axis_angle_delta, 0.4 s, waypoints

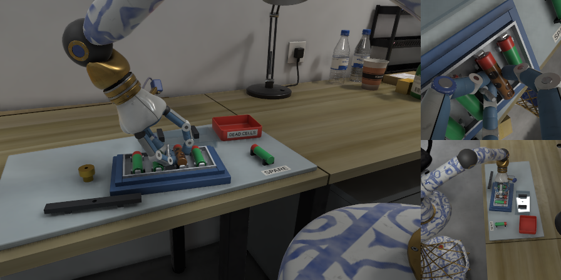R 544 10 51, -22 -46 -86, -97 -1 25, 11, tips 0 -10 144, 21 11 146, -7 3 144. Base. Camera 92 300 326, 69 -59 -41, -65 -76 1

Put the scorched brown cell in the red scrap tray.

position: -0.1 -0.1 0.4; rotation: 0.83 -0.55 -0.01 1.5; gripper: 0.0; thumb: 0.0 1.7 -1.0; index: -2.6 -1.4 -1.5; middle: 2.2 -1.1 -1.7
base: 0.0 0.0 0.0
